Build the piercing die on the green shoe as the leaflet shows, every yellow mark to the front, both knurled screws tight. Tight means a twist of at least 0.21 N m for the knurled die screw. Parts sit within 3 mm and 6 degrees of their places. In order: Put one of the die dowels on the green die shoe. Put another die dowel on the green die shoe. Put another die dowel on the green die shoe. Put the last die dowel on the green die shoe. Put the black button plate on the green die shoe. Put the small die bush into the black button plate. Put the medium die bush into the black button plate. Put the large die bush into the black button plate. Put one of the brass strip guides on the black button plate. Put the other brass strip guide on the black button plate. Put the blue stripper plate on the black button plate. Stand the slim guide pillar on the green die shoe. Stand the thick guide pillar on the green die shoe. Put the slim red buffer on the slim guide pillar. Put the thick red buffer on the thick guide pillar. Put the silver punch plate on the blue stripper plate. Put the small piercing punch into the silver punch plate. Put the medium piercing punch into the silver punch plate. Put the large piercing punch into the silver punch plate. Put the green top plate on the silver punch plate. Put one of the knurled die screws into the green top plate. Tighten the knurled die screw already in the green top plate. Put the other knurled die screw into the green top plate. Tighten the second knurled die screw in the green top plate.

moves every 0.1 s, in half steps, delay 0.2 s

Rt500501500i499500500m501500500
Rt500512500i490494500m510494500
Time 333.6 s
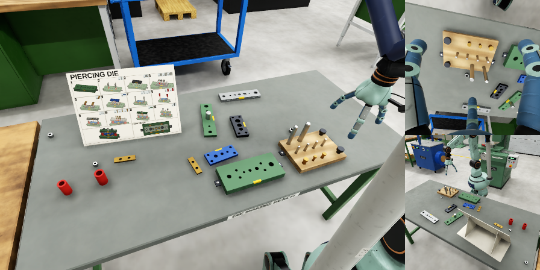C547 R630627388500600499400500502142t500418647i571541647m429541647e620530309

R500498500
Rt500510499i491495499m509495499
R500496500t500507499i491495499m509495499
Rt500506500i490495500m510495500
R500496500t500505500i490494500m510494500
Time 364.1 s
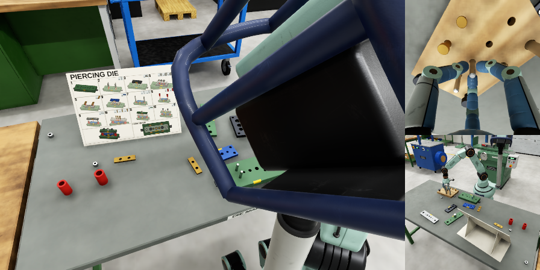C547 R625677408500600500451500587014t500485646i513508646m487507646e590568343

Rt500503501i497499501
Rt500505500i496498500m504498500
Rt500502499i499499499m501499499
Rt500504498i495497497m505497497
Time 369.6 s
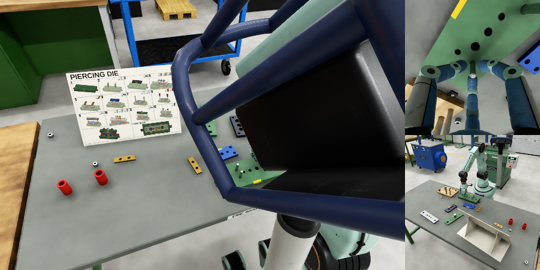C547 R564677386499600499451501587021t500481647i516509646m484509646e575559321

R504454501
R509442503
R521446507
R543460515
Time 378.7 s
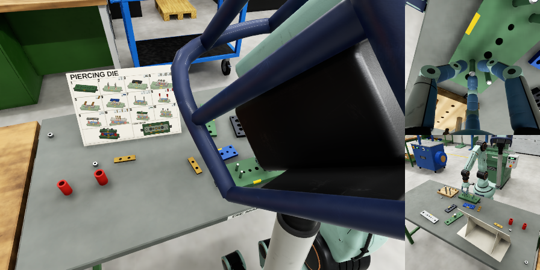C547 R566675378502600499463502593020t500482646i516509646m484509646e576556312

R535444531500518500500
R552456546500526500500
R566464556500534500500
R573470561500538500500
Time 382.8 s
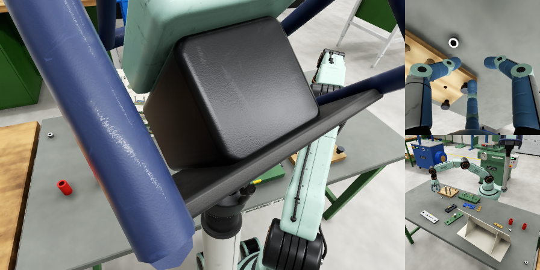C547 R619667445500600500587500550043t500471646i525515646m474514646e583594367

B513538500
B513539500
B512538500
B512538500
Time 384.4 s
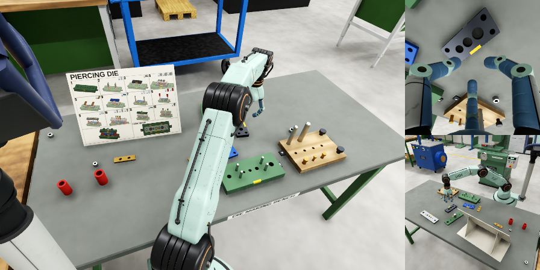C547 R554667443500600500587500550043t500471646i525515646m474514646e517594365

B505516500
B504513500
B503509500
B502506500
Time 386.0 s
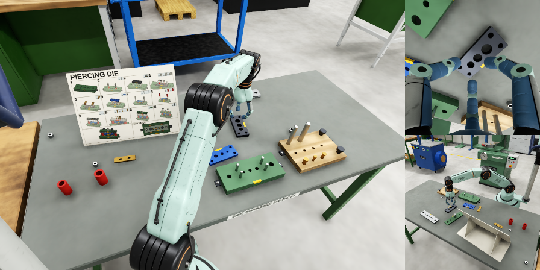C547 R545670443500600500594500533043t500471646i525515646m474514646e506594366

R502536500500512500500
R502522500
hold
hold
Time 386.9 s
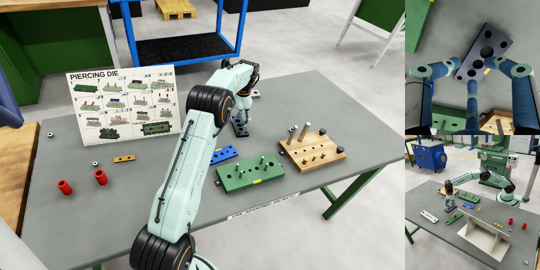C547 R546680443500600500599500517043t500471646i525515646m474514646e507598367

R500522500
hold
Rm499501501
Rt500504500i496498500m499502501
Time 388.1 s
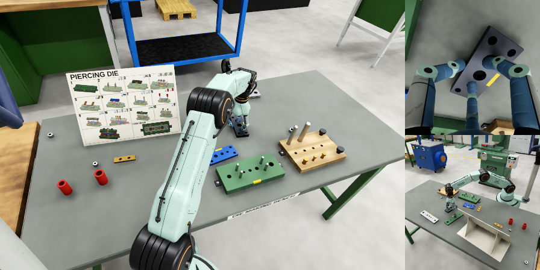C547 R545687443500600500599500516035t500479646i524513647m475514646e507600369

Rt500514492i480489490m519489492
Rt500524485i469482480m531482482
Rt500527484i467481477m534481478
hold
Ri468482478m532482479
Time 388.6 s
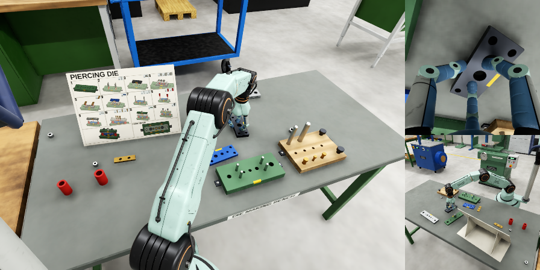C547 R545687443500600499599500516030t500481646i521512646m477513645e507600369

Rt500525485
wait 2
R502492500
R502482500
R502468498502500500500
R499456496502502500500
R500448488502508500500
R501450482500512500500m532480479
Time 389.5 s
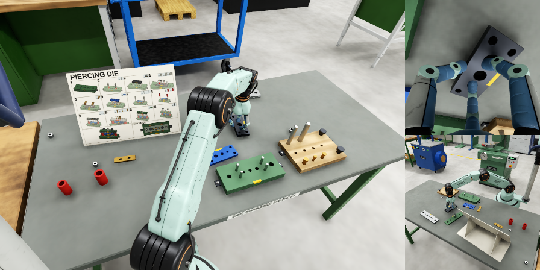C547 R546685443500600500599500516030t500482645i521512646m477513645e507599368

R502462475500516500500
R503472469500520498500
R504476463500524498500
R503474457500526500500
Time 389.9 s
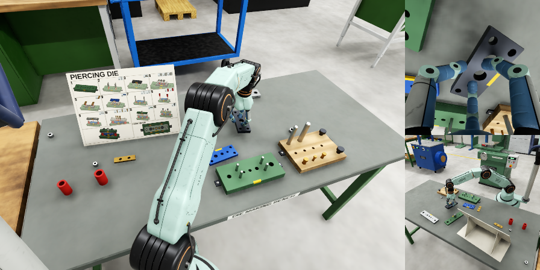C547 R546676439499600500600501508030t500482645i521512646m477513645e506593364

R504472451500530500500
R505470444500534498500
R505468444500536498500
R505468442500536500500
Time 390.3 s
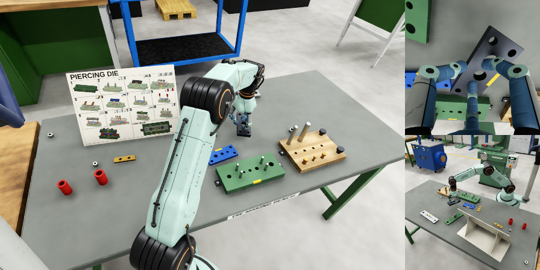C547 R546672431500600501600500491030t500482645i521512646m477513645e504585358

R505470446500534500500
R504472451498532500500
R503474457498528500500
R504478461500524500500
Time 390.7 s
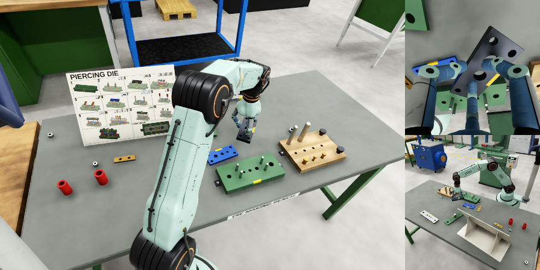C547 R548666418500600501592500461030t500482645i521512646m476513645e501576349

R503484467500520500500
R502492473498518498500
R501506480498514498500
R501516484500510500500
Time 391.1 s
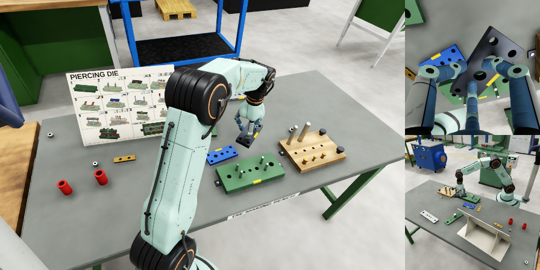C547 R548663410500600501584501446030t500482645i521512646m476513646e498571343

R500520490500506500500
R501518496
R500508500
hold
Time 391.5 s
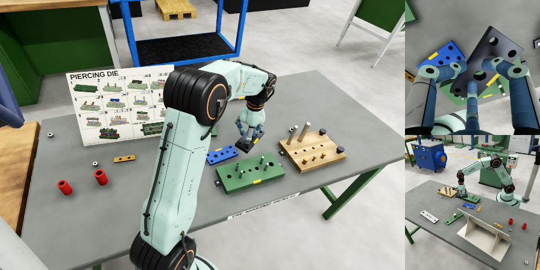C547 R549666406500600501578501438030t500482645i521512646m476513646e498571342

hold
Ri468482479m533480478
R500484498e499488496
R500466498e501470496
R500452500e503458493
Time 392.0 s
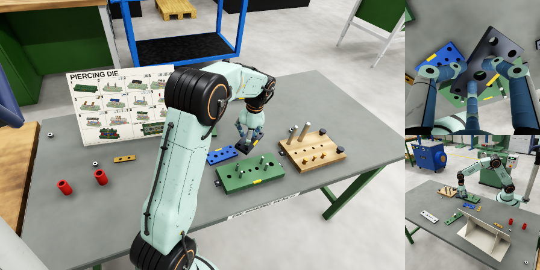C547 R549668406500600501578500438030t500482645i521512646m476513646e499571343

R500450500e503456495
R498454500e501458496
R498464500e502464500
R500480500e502482502
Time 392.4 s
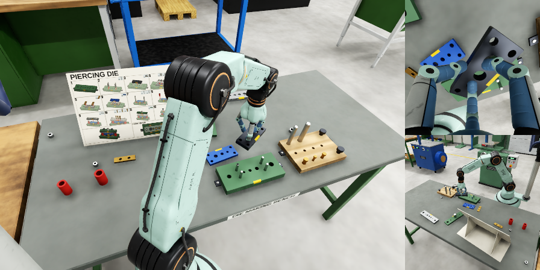C547 R549659405500600501578500438030t500482645i520513646m476513646e499563342

hold
R500496498
hold
hold
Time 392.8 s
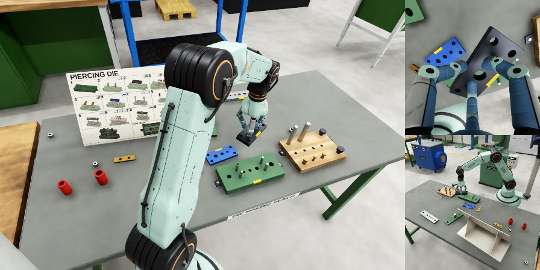C547 R549656406500600501578500438030t500482645i520513646m476513646e500559342

R500484498
R499474496500502498500
R500472490500508498500
R501478482498512500500
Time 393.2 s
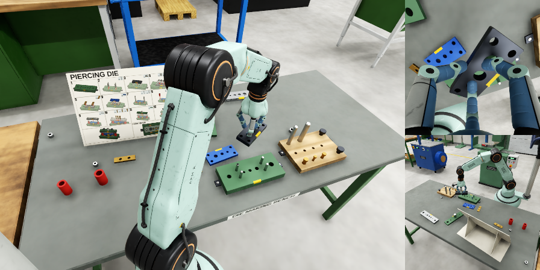C547 R549655405500600501578500438030t500482645i520513646m476513646e499559342

R502488477498514500500
R502500473500516500500
R501508467500520500500
R502510461498524500500t499524486i469481478m534480477
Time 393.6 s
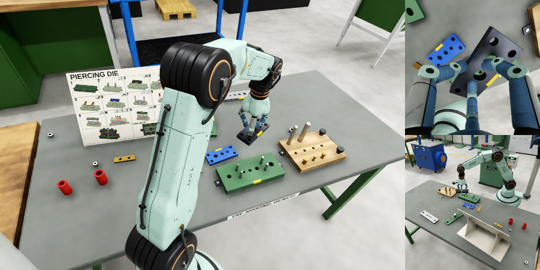C547 R549651402500600500573500432030t500482645i520513646m476513646e498557339

R503512455498530498500
R504516449500534498500
R502516449500532500500
R501514455498528500500
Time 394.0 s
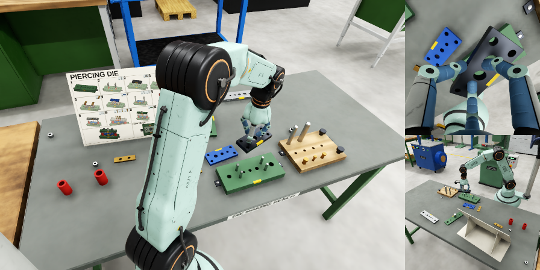C547 R550655394500600500559500420030t500482645i521512646m476513646e497555336

R502512463498524498500
R503514469498520498500
R502522477498514500500
R502528486498508500500
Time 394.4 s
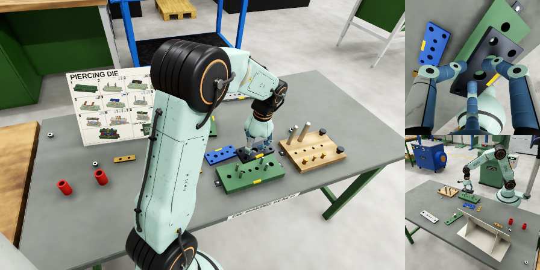C547 R550659384501600500540500408030t500482645i521512646m476513646e496552332

R501526492500504500500
R499518496500502500500
R498508498
hold
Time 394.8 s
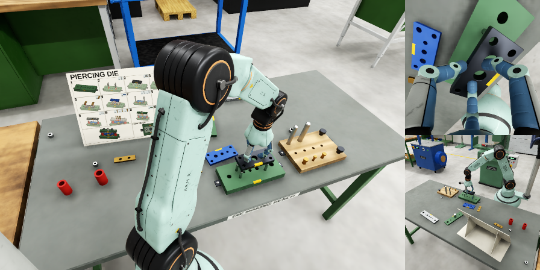C547 R551665381500600499533499406030t500482645i521512646m476513646e497553333

hold
hold
R500500500496500499500t499524486i469481479m534480476
R498504500493500497500t499524486
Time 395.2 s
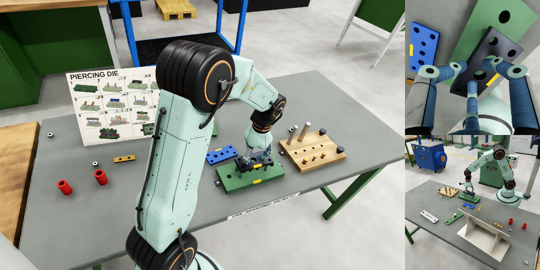C547 R550667380500600500533500406030t500482645i521512646m476513646e498554333

R498508502493498495500t499524486
R496508503493498495500t499524486
R498510500t499524486
R500512500t499524486
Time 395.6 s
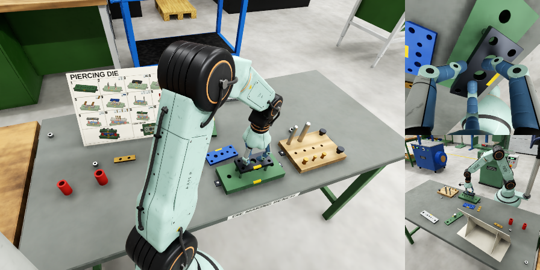C547 R550669381502600495533495406030t500482645i521512646m477513645e498554335

R500516500t499524486
R500520500t499524486
R500524498t499524486
R500526498t499524486
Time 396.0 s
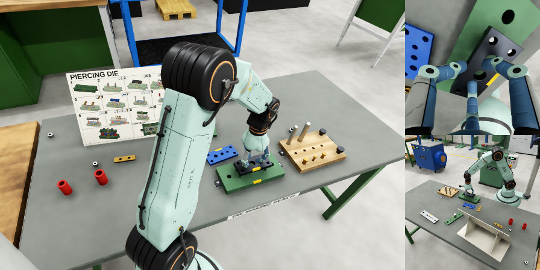C547 R550673381503600494533494406030t500482645i521512646m477513645e499556337

R498524500t499524486
R498518500t499524486
R500508500t499524486
R500500500t499524486
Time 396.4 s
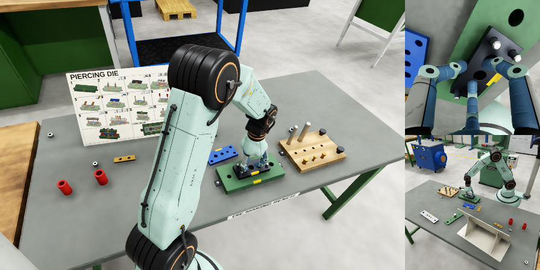C547 R550679381503600494534494406030t500482645i521512646m477513645e501558340

Rt499524486
Rt499524486
R500502500t499518491i476485486m526484484
Rt500506497i491495496m510494496
Rt500499500i501500500m499500500
Rt500497500i502502500m498501500
Rt500496500i503502500m497502500
hold
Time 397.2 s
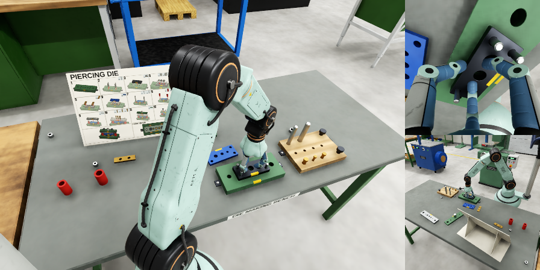C547 R550680381503600494534494406032t500481645i522513646m476514646e502558340

hold
Rm497502501
hold
Rm496502501
R500498498i500499500m496503501
R500484498m495503501
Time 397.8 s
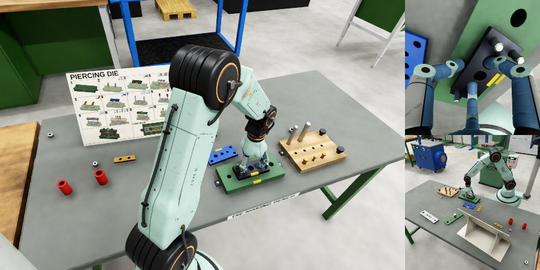C547 R550680381503600494534493406038t500477645i525515646m475514645e502559341

R496466499t500500501i496498500m496503501
R484450501500496500500
R468444501500494500500i496498500
R445458499500492502500t500503499i497498499m504498499
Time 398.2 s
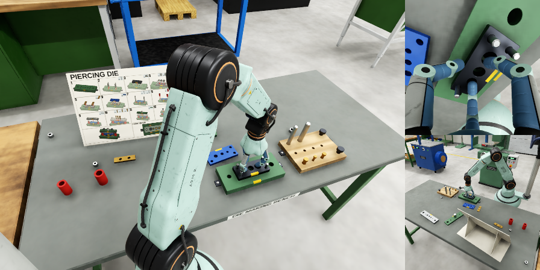C547 R550677380503600494533494406040t500477646i524514646m471517646e500557339

R425476498500488502500t500512495i486492493m516491494
R407486499500484502500t500500501i499499500m508495500
R392486499500484502500t500504499i493496498m506497499
R386486498501482504500t500509496i487492494m512493495
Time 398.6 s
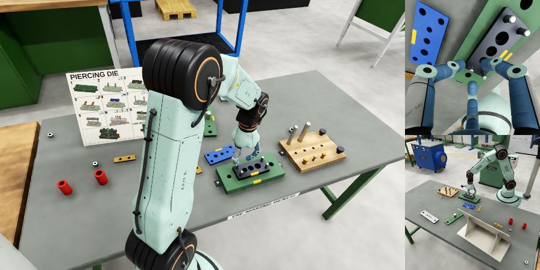C547 R538668380503600495540494408030t500481645i518510645m475514645e491552332

R386486498501482504500t500496501i505503502m500500502
R388486498501484504500
R388486498501482504500
R386486498503482504500
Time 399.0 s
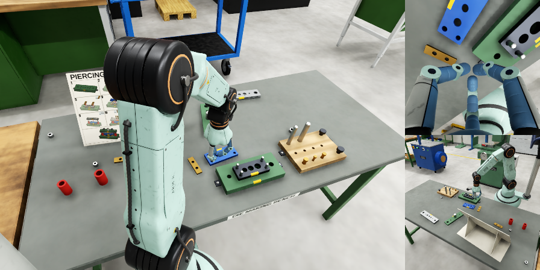C547 R514665380503600496552495415009t500487643i508505641m486508642e481548323

R386486498503482504500
R386486498501482504500
R386486498501482504500
R386486498501482506500
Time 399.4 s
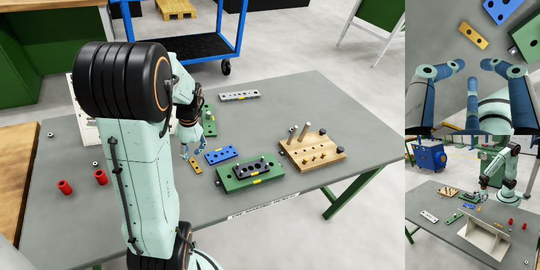C547 R490662380503600498563496422029t500477646i520512646m481511646e475545314

R386486498501482504500
R384486499501482504500
R386488498501484504500
R389486500501484504500
